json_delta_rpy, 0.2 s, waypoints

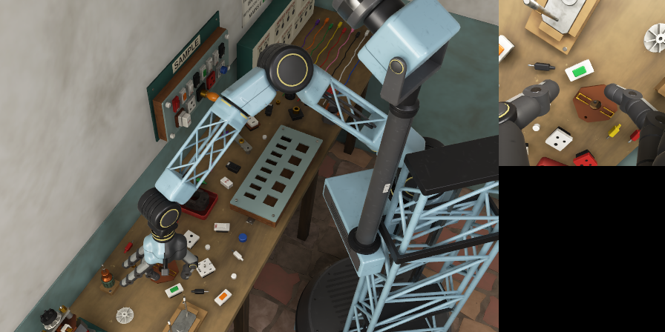R 28 733 907, -10 2 -100, 21 98 0, 57, tips 0 -41 176, 30 123 159, 0 39 178, -30 123 159. Camera -799 734 2347, 61 -17 -77, -26 -97 1

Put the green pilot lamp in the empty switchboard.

{"arm": {"position": {"x": 0.7, "y": -0.3, "z": -20.2}, "rotation": {"roll": 0.1, "pitch": 1.6, "yaw": 17.0}, "grip": 0.38, "thumb": {"thumb_x": 0.0, "thumb_y": -0.6, "thumb_z": 0.0}, "index": {"index_x": 0.0, "index_y": 2.3, "index_z": -2.3}, "middle": {"middle_x": 0.0, "middle_y": 0.2, "middle_z": 0.0}, "ring": {"ring_x": 0.0, "ring_y": 2.3, "ring_z": -2.3}}}
